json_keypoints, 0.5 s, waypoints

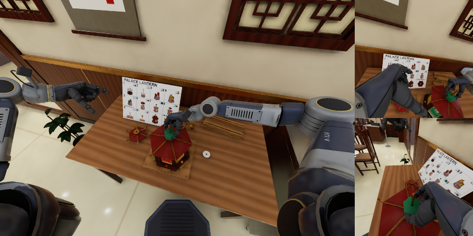R 438 40 234, -36 35 -86, 71 71 -1, 28, tips 15 16 124, 14 74 125, 7 45 63, -10 43 56, -22 42 51. L 489 324 389, -11 -78 -62, -99 14 0, 71, tips 15 12 123, 15 -105 124, 6 -43 78, -10 -40 69, -22 -38 62. Base. Camera 110 2 739, 64 0 -77, 1 -100 0
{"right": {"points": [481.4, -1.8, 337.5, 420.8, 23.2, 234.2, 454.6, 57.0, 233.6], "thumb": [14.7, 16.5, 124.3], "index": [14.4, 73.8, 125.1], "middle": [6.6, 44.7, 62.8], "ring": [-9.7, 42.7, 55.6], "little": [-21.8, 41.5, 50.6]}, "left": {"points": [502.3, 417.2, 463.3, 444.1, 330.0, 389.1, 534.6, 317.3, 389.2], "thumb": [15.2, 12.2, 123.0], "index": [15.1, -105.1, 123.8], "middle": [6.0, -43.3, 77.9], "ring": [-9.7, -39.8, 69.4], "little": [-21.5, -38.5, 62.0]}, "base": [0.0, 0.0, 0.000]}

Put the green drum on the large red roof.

{"right": {"points": [481.6, -1.6, 337.4, 419.5, 21.8, 234.2, 456.3, 58.5, 233.5], "thumb": [14.7, 13.2, 124.5], "index": [13.9, 77.3, 125.4], "middle": [6.6, 44.6, 63.3], "ring": [-9.8, 42.8, 55.3], "little": [-21.3, 41.1, 50.9]}, "left": {"points": [516.2, 411.1, 416.1, 472.7, 322.8, 340.9, 533.6, 314.2, 340.9], "thumb": [15.3, -8.3, 124.3], "index": [15.1, -83.5, 125.2], "middle": [6.1, -43.7, 74.2], "ring": [-9.7, -40.0, 66.2], "little": [-21.4, -39.1, 59.5]}, "base": [-0.1, 0.0, 0.000]}
